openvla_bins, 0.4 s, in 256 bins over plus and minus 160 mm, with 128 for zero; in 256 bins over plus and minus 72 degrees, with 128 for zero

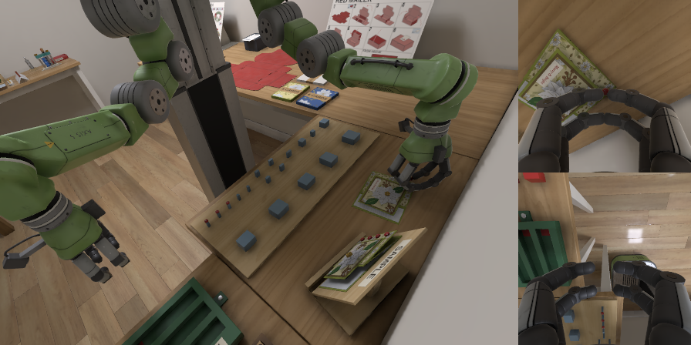R -289 173 491, 20 70 68, -70 -38 60, 22, tips 18 -19 131, 18 19 130, -18 19 131, -18 -19 130. L 375 30 599, 19 76 62, 98 -22 -3, 4, tips 19 11 131, 18 -9 131, -18 -6 129, -18 6 129. Base. Camera 1312, -18 -72 -67

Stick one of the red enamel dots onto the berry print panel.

128 128 128 128 128 128 44 128 128 128 128 128 128 128 128 128 128 128 128 130 136 135 128 128 128 1 128 131 130 128 123 131 128 125 129 128 131 129 128 128 128
